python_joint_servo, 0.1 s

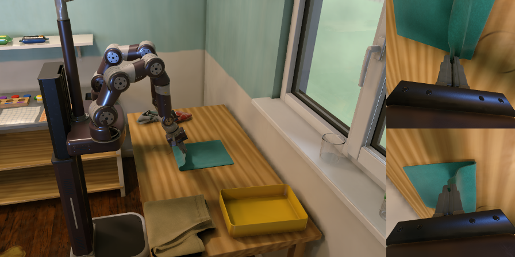R joints -14 27 37 110 1 -20 -77, 432 -98 118, 41 10 -91, -91 2 -41, 3. L joints -9 28 44 106 -2 -22 100, 433 129 96, 41 -7 -91, -91 -2 -41, 6. Torso joints 738. Base. Camera 124 -1555 1074, 21 85 -49, 97 -23 1
right.servo_j([-0.245, 0.478, 0.654, 1.928, 0.016, -0.349, -1.342])
right.gripper.move(0.003)
left.servo_j([-0.155, 0.488, 0.762, 1.844, -0.026, -0.381, 1.754])
left.gripper.move(0.006)
torso.move(0.738)
base.move(0.000, 0.000, 0.000)

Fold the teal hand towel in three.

right.servo_j([-0.236, 0.555, 0.591, 1.833, 0.032, -0.182, -1.368])
left.servo_j([-0.151, 0.557, 0.694, 1.760, -0.034, -0.205, 1.757])
left.gripper.move(0.008)
